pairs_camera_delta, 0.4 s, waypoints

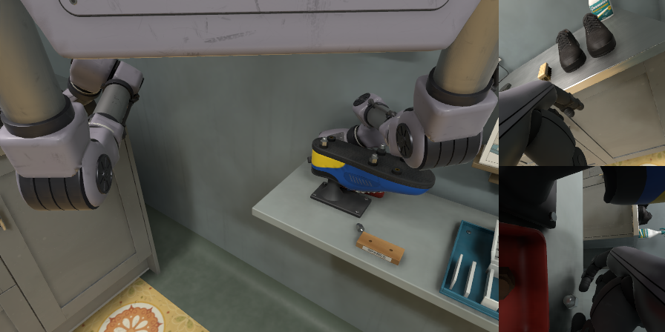R 226 -20 988, 2 27 96, -100 3 1, 15, tips 15 25 108, 23 68 109, 5 44 74, -11 40 66, -27 38 59. L -406 -88 815, -3 78 62, 92 26 -28, 96, tips 15 12 123, 26 -105 124, 5 -106 125, -16 -106 122, -40 -102 103. Base. Camera 1320, -1 -84 -54

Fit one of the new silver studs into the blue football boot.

R: position x=-1 y=+11 z=+7 rotation rx=-0.4 ry=-0.3 rz=+0.5 grip=-1 thumb thumb_x=+0 thumb_y=+0 thumb_z=+0 index index_x=+0 index_y=-1 index_z=+0 middle middle_x=+0 middle_y=+0 middle_z=-1 ring ring_x=+0 ring_y=+0 ring_z=-1 little little_x=+0 little_y=+1 little_z=-1 | L: position x=+0 y=+0 z=+0 | base forward=+0 left=+0 turn_left=+0.0
